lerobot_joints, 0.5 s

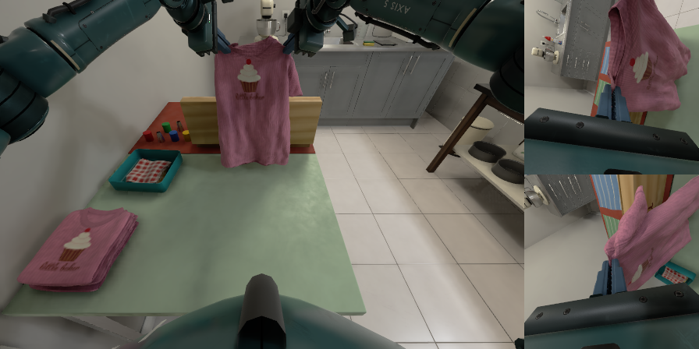R joints 110 18 -97 55 -86 47 -59, 732 -69 1229, 73 36 -59, -63 1 -78, 3. L joints 101 21 -77 56 78 -56 -61, 732 96 1230, 73 -35 -58, -63 -1 -78, 4. Torso joints 416. Base. Head 0 43. Camera 112 0 1349, 73 0 -68, 0 -100 0
{"right_j1.pos": 110.1, "right_j2.pos": 17.9, "right_j3.pos": -97.2, "right_j4.pos": 54.6, "right_j5.pos": -85.9, "right_j6.pos": 47.2, "right_j7.pos": -58.8, "right_grip.pos": 3, "left_j1.pos": 100.8, "left_j2.pos": 20.8, "left_j3.pos": -77.0, "left_j4.pos": 56.4, "left_j5.pos": 78.1, "left_j6.pos": -56.4, "left_j7.pos": -61.1, "left_grip.pos": 3, "t1.pos": 415.7, "forward.pos": 0.0, "left.pos": 0.0, "turn_left.pos": 0.0, "pan.pos": -0.1, "tilt.pos": 43.1}

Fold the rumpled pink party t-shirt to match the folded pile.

{"right_j1.pos": 108.6, "right_j2.pos": 20.3, "right_j3.pos": -99.7, "right_j4.pos": 60.1, "right_j5.pos": -91.8, "right_j6.pos": 40.5, "right_j7.pos": -53.8, "right_grip.pos": 3, "left_j1.pos": 97.9, "left_j2.pos": 23.4, "left_j3.pos": -78.0, "left_j4.pos": 61.7, "left_j5.pos": 73.3, "left_j6.pos": -50.8, "left_j7.pos": -58.2, "left_grip.pos": 3, "t1.pos": 415.7, "forward.pos": -0.2, "left.pos": 0.0, "turn_left.pos": 0.0, "pan.pos": -0.1, "tilt.pos": 43.1}
